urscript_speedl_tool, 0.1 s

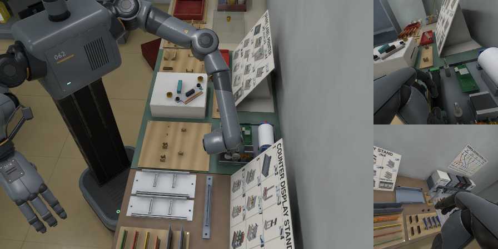R -347 649 331, 0 100 0, 65 0 -76, 96, tips 17 -13 122, 29 106 123, 6 107 125, -18 107 121. L 117 1076 767, 34 94 4, 16 -2 -99, 9, tips 18 -29 106, 26 -64 108, 6 -44 74, -13 -40 66. Base. Camera 1125, -4 77 64, 100 5 0

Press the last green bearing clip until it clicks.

speedl(in_tool([0.000, 0.000, 0.000, 0.00, 0.00, 0.00]), a=5) # right
rq_move(0) # right
set_thumb([0.000, 0.000, 0.000]) # right
set_index([0.000, 0.000, 0.000]) # right
set_middle([0.000, 0.000, 0.000]) # right
set_ring([0.000, 0.000, 0.000]) # right
speedl(in_tool([-0.029, 0.033, -0.031, 0.00, 0.00, 0.00]), a=5) # left
rq_move(254) # left
set_thumb([0.000, 0.000, 0.000]) # left
set_index([0.000, 0.000, 0.000]) # left
set_middle([0.000, 0.000, 0.000]) # left
set_ring([0.000, 0.000, 0.000]) # left
set_base([0.000, 0.000, 0.00])
